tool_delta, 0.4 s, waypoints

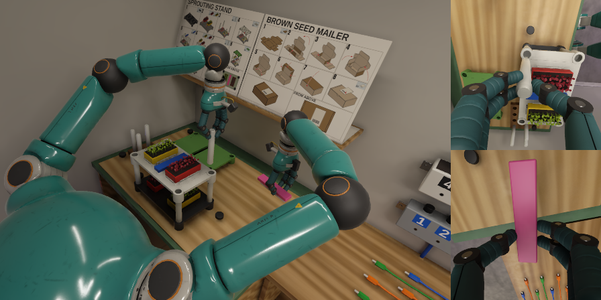R 214 575 640, 0 100 -1, 80 1 60, 23, tips 0 -20 145, 12 21 147, -12 21 147. L -7 442 728, 0 100 0, -68 0 -73, 9, tips 0 14 145, 12 -12 146, -12 -13 146. Base. Camera 768, 5 57 82, 100 -8 0

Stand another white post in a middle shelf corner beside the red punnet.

R500500500500500500485t500515494i500489497m500488496 L512505516500500500491t500484493i500512495m500514494 B500500500
